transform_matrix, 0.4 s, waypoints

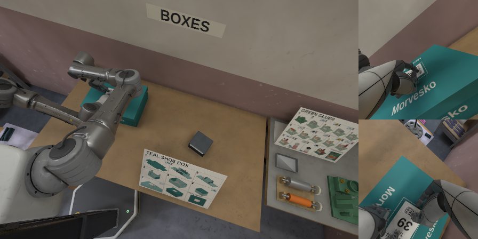R 627 -143 168, -17 -61 -77, 27 73 -63, 9, tips 16 33 134, 17 69 136, 7 47 80, -11 43 71. L 533 -193 131, 22 -7 -97, -93 29 -24, 0, tips 27 -86 102, 31 -119 131, 5 -44 70, -11 -40 63. Base. Camera -40 -490 1062, 44 -11 -89, -7 -99 9
right matrix: -0.947 0.273 -0.170 0.627 0.319 0.726 -0.609 -0.143 -0.042 -0.631 -0.774 0.168; gripper: 0.009; thumb: 0.016 0.033 0.134; index: 0.017 0.069 0.136; middle: 0.007 0.047 0.080; ring: -0.011 0.043 0.071
left matrix: -0.302 -0.927 0.224 0.533 -0.953 0.294 -0.071 -0.193 0.000 -0.235 -0.972 0.131; gripper: 0.000; thumb: 0.027 -0.086 0.102; index: 0.031 -0.119 0.131; middle: 0.005 -0.044 0.070; ring: -0.011 -0.040 0.063
base: 0.000 0.000 0.000

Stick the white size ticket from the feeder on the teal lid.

right matrix: -0.947 0.272 -0.169 0.635 0.317 0.731 -0.604 -0.120 -0.041 -0.626 -0.779 0.178; thumb: 0.015 0.033 0.134; index: 0.016 0.069 0.136; ring: -0.011 0.044 0.072
left matrix: -0.291 -0.936 0.198 0.531 -0.957 0.285 -0.057 -0.192 -0.003 -0.206 -0.978 0.125; index: 0.031 -0.105 0.136; middle: 0.006 -0.043 0.070
